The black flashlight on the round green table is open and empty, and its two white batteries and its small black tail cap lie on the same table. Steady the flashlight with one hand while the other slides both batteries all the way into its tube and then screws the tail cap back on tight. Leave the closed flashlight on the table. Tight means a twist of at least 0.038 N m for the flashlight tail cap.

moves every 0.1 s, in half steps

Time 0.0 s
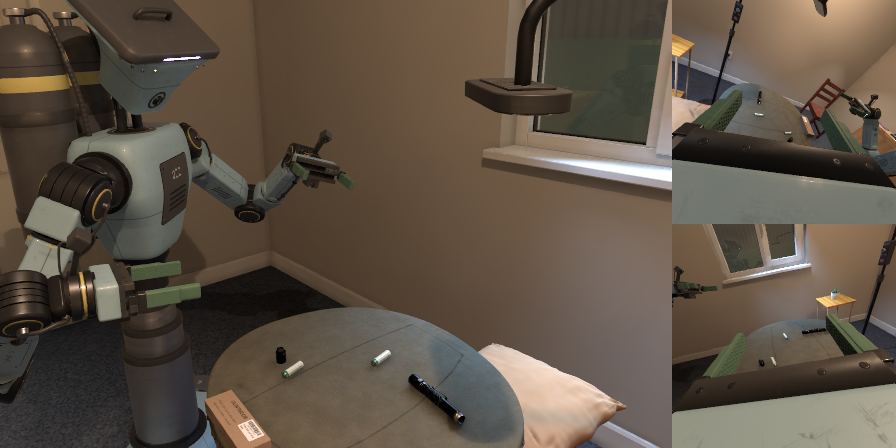C519 R444586435588507547548493412110e354631447 L493582558535507407412468465110e431621653

R500500500500500500460
R506504504499500503460
R515512511498498505460
R533526523493496509460
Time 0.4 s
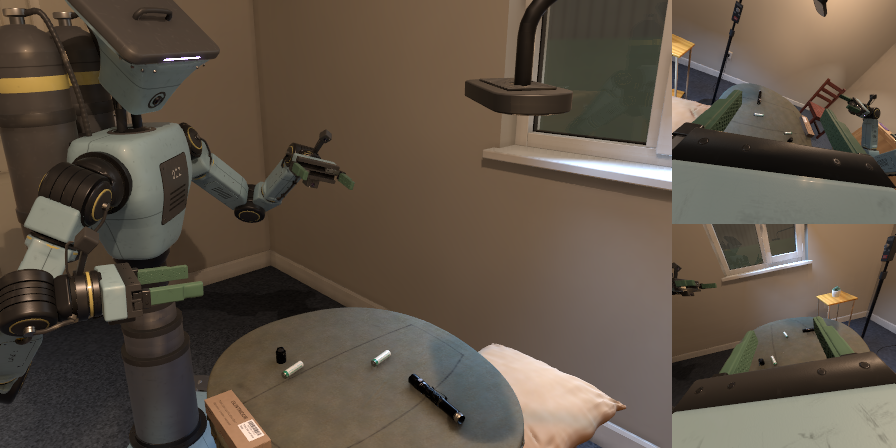C519 R446588437587510548549493413072e354631446 L493582558535507407412468465110e431621653

R551538535489494515467
R564546545484492519500
R570552549483492522500
R572556550484492524500
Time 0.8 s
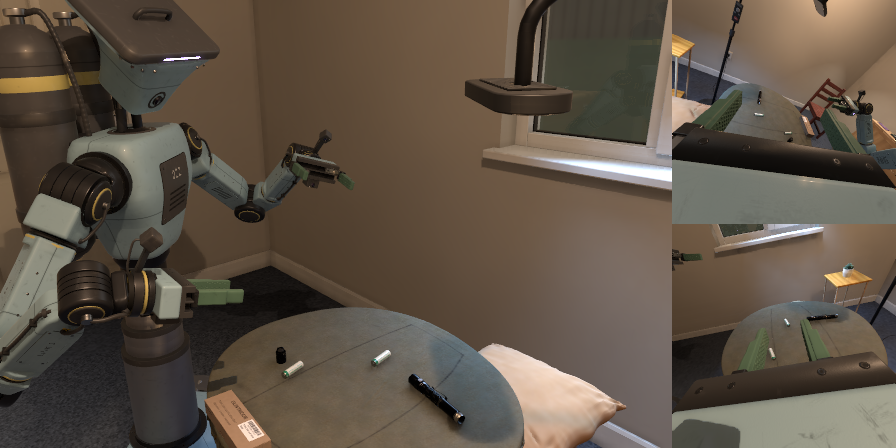C519 R460598447581528551555491417046e357627439 L493582558535507407412468464110e431621653

R570556549484494524500
R570556549484494524500e554472452
R572554548484492524500
R572554548483492522500
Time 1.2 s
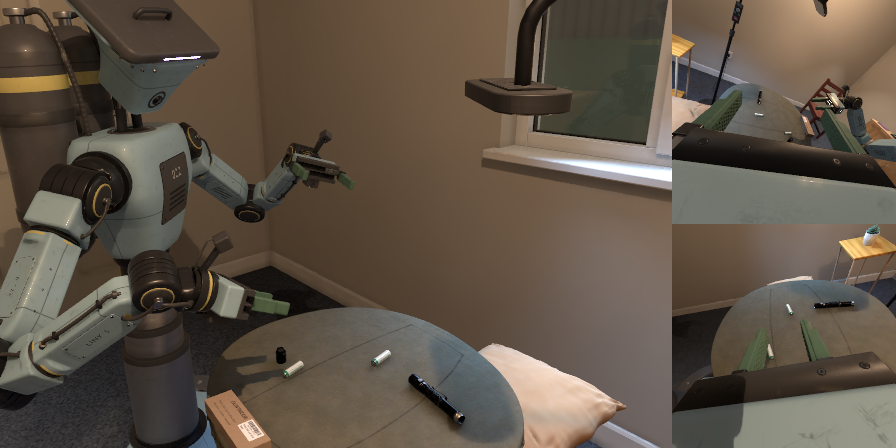C519 R476610457572547551561492421046e369621429 L493582558535507407412468464110e430621653

R572556548483492522500
R572554548486492523500e598480480
R572554548484492524500e609492497
R571552547483492522500e610500515
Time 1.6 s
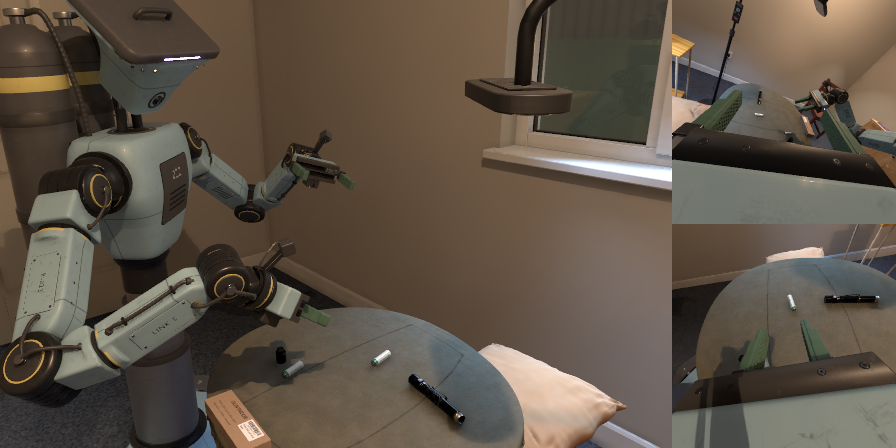C519 R491622468559564549568493427046e389617424 L493582558535507407412468464110e431621653

R571552547483492522500
R572552548484494524500
R572554548484494524500
R569550547483492522500
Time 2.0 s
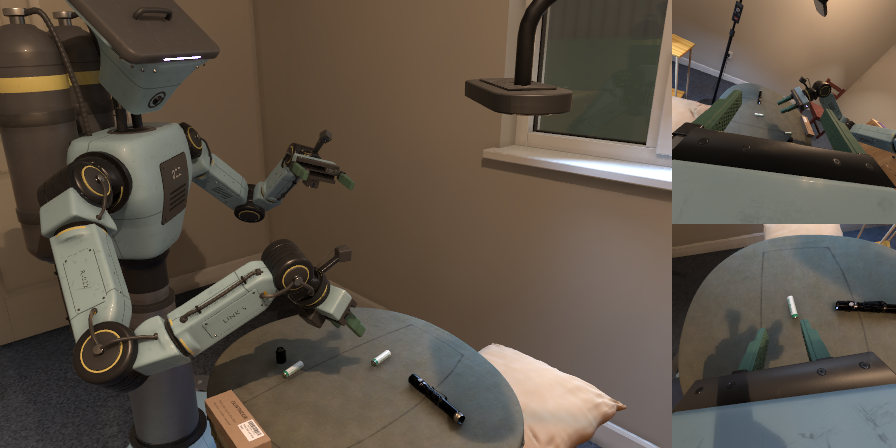C519 R506634478544579543572497431046e412617432 L493582558535507407412468464110e430621653

R564546545485492521500
R552536537487494516500
R537526526491496510500
R521514513496498506500
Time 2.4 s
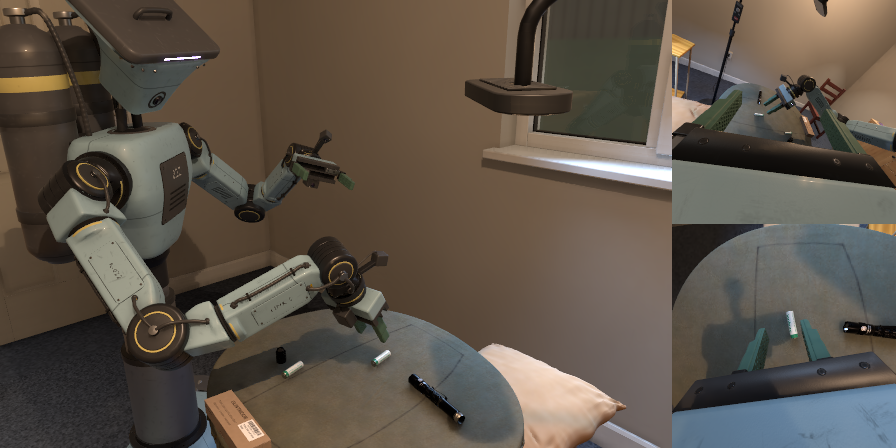C519 R516641485533586538575500434046e428615443 L493582558535507407412468464110e430621653

hold
hold
R500502500500500500489
R505510502
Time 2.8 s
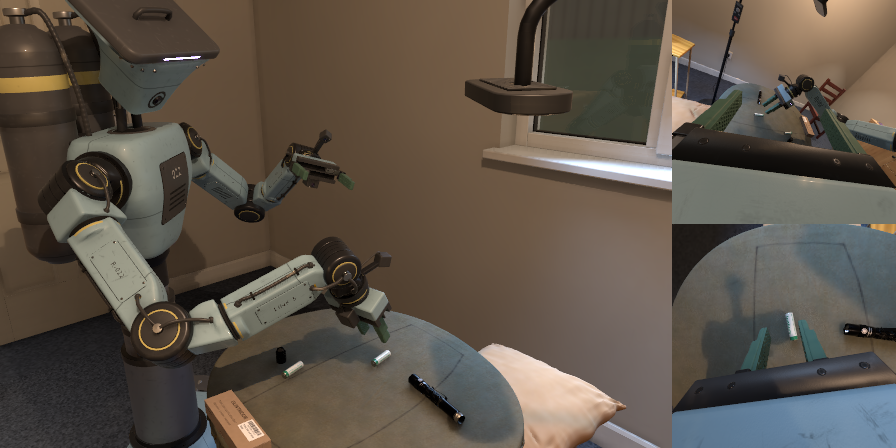C519 R516641485533587538576500434035e429615444 L493582559535507407412468465110e430621653

R511520506
R519532510
R522540511
R517540510
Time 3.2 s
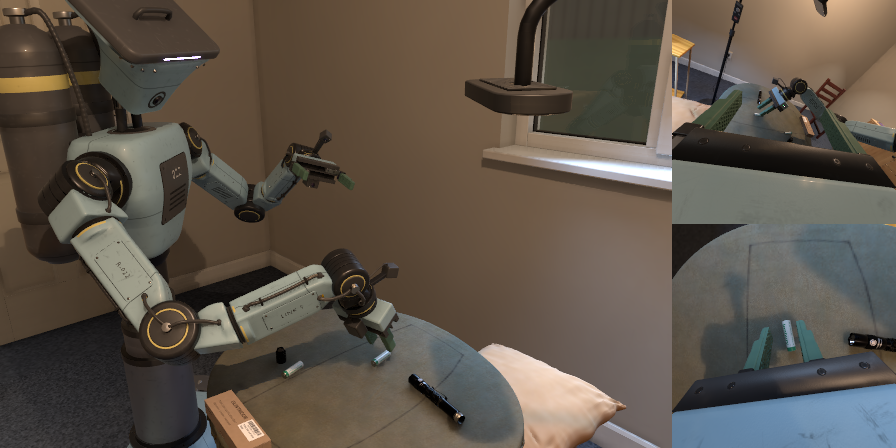C519 R520649487532587538576500435035e431616447 L493582558535507407412468465110e430621653

R512536508
R507526506
R503518503
hold
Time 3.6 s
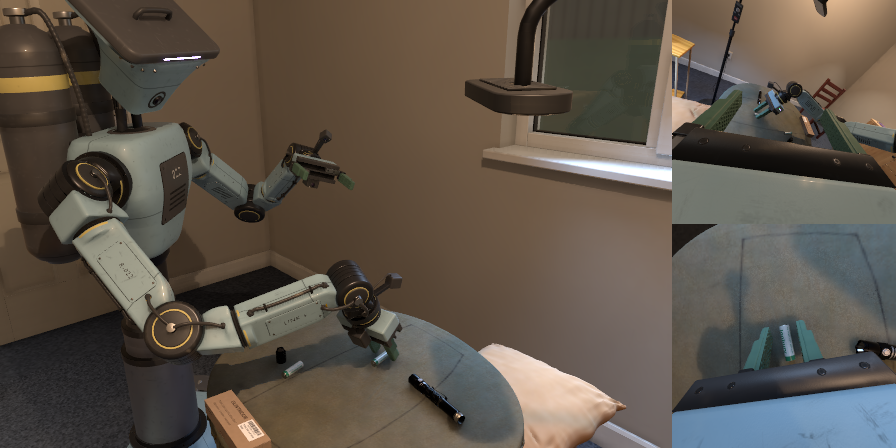C519 R521654488532587538576500435035e432617450 L493582558535507407412468465110e430621653

hold
hold
R500500500500500500466
hold
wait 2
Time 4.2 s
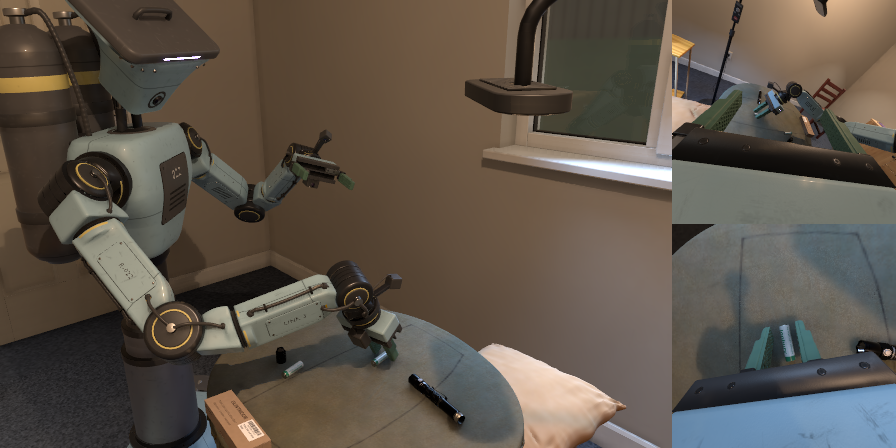C519 R521654488532587538576500435025e432617450 L493582558535507407412468465110e430621653

hold
hold
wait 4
R500490500
R500480500
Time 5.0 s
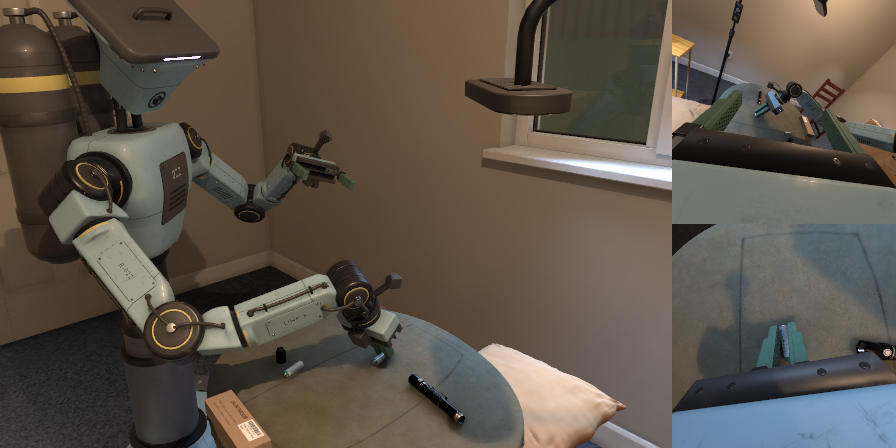C519 R521653488532587538576500435013e432617450 L493582558535507407412468465110e430621653

R498464505500498500500
R492458516500492500500
R481462538500480500500
R469476560500470500500
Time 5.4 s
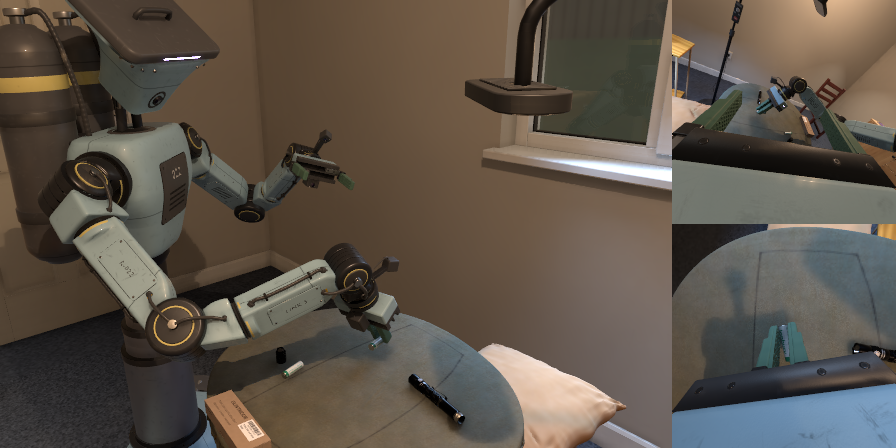C519 R519645492530587540580500440013e433616449 L493582558535507407412468465110e430621653

R460488581500462500500
R454496592500456500500
R452500595500452500500e518500527
R453502591500454500500
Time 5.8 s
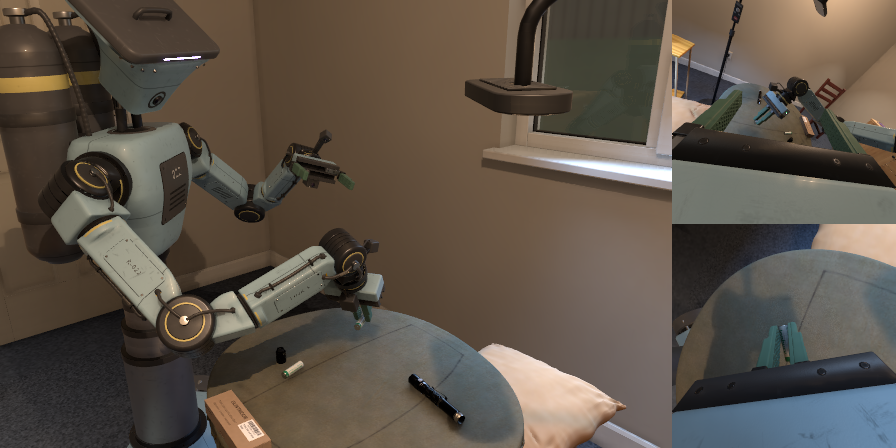C519 R510644511517587547595500467013e436616454 L493582558535507407412468465110e430621653

R461510574500462500500
R471522555501472502500
R485532532501484502500
R495538513
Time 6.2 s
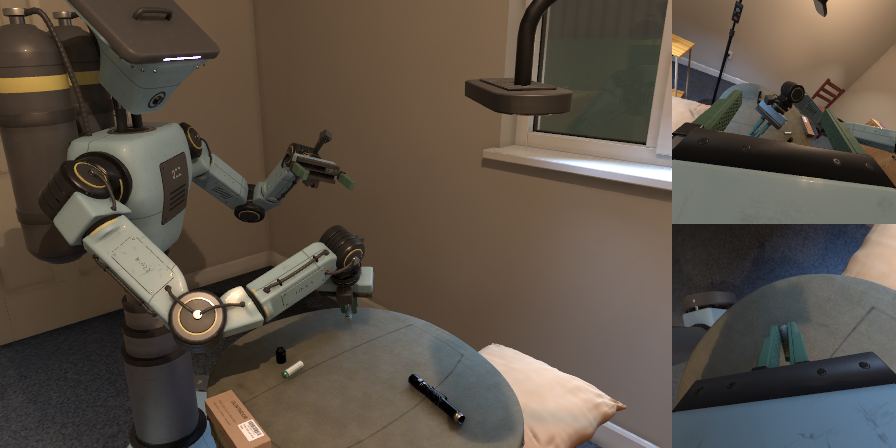C519 R504648523506587549599500488013e437618460 L493582558535507407412468465110e430621653

R499532503
R500524500
R500514500
R500508500500500500527
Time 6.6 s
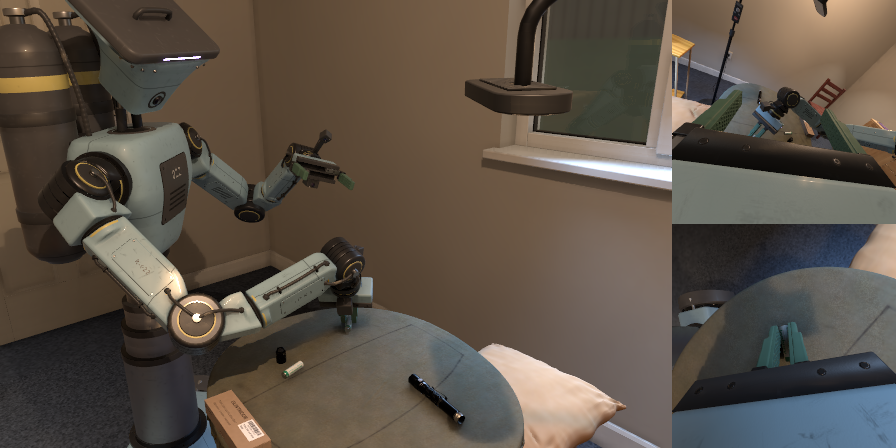C519 R504653524505587550599500489013e436619461 L493582558535507407412468465110e430621653

hold
hold
hold
hold
hold
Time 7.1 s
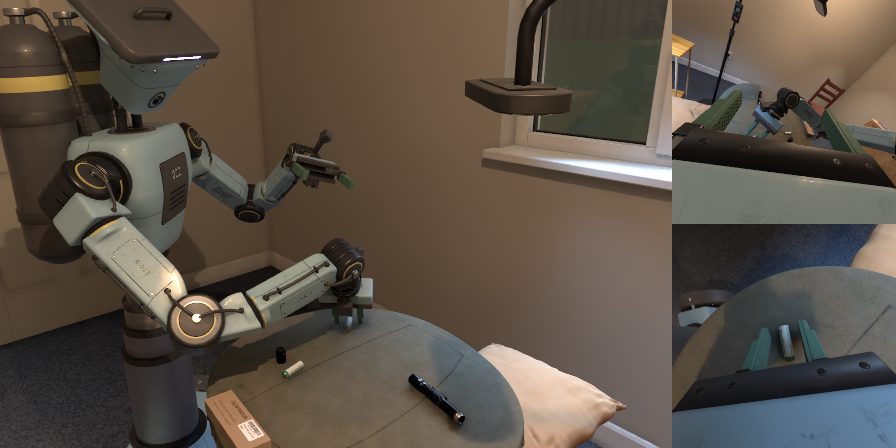C519 R504654524505587550599500489040e436620461 L493582558535507407412468465110e430621653

R498492496
R500482494
R498466490
R499452487
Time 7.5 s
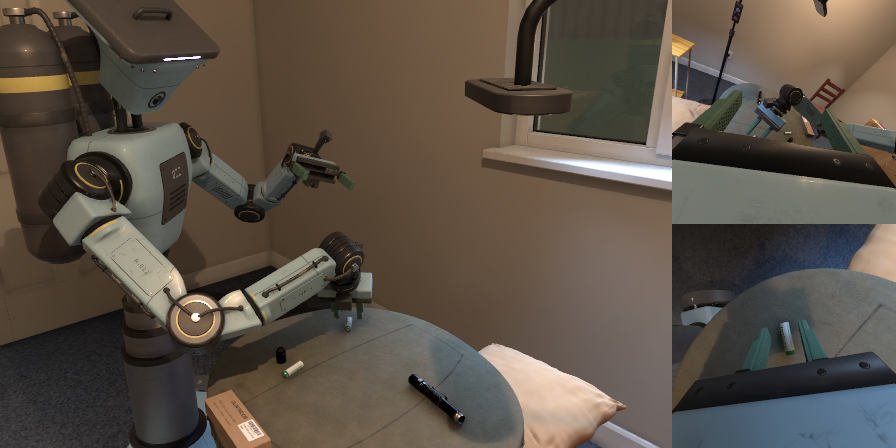C519 R503649522506587550599500489040e436619460 L493582558535507407412468465110e430621653

R498446486
R499448487
R498462490
R500474494
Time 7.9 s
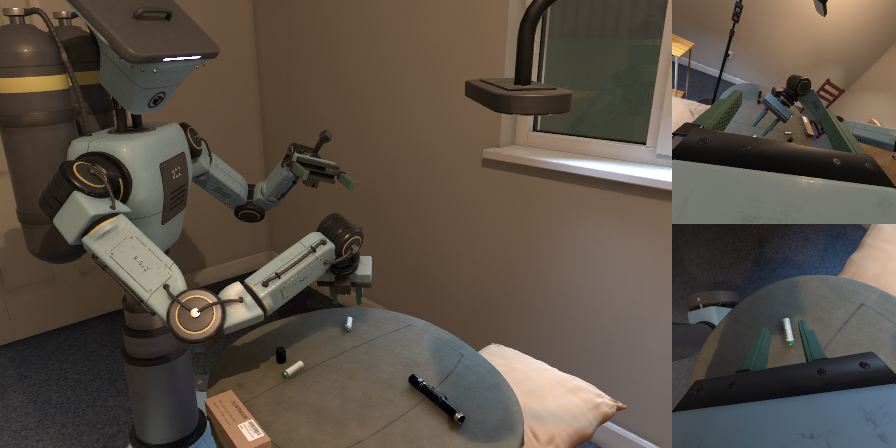C519 R503639520506587550599500488040e438615457 L493582558535507407412468465110e430621653

R499488498
R500496500
hold
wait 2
R502502499499498498500
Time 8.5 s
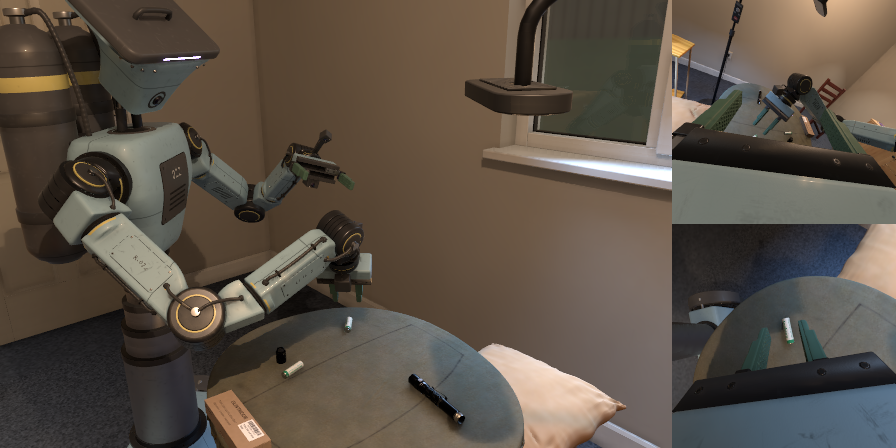C519 R503638519505587550599500489040e439615457 L493582558535507407412468465110e430621653

R503502497498494494500
R504504494497490493500
R504504494494486492500
R508506493493484488500
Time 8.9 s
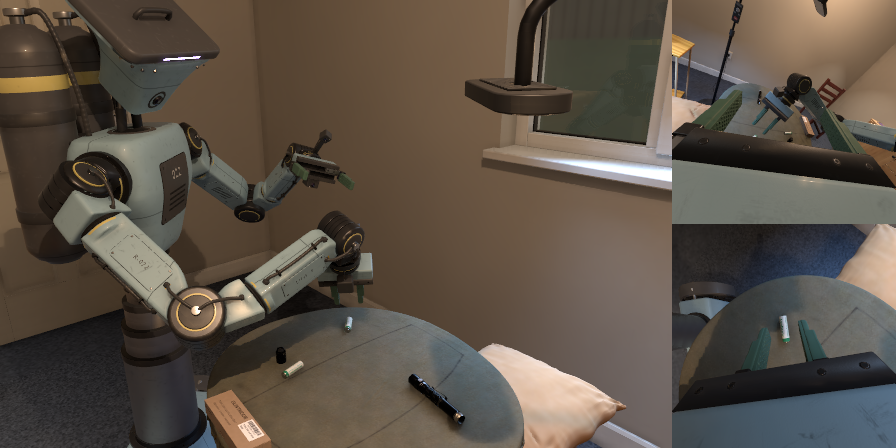C519 R504639518506588547600494497040e439614457 L493582558535507407412468465110e430621653

R509506490491480484500
R510506487489474483500
R512508487488470481500
R515510483485466480500
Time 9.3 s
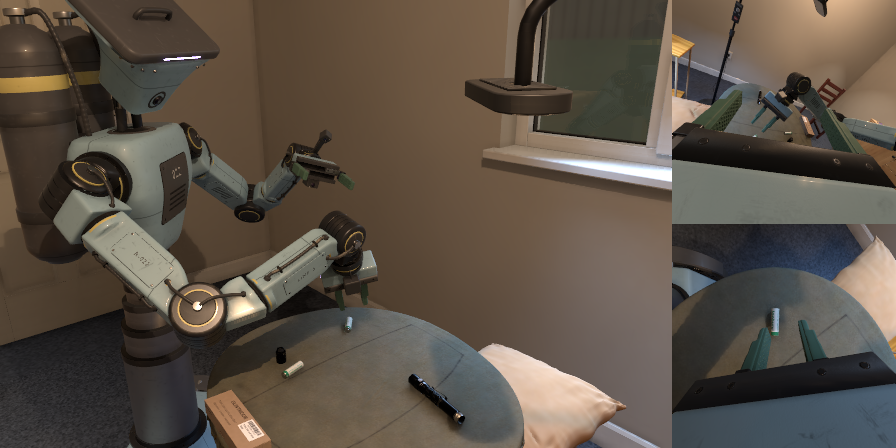C519 R506641516509590542597482518040e440612456 L493582559535507407412468465110e430621653

R514510481483462479500
R516508481482460477500e506492498
R517510478481456475500e504494498
R520510475479452476500e505490496
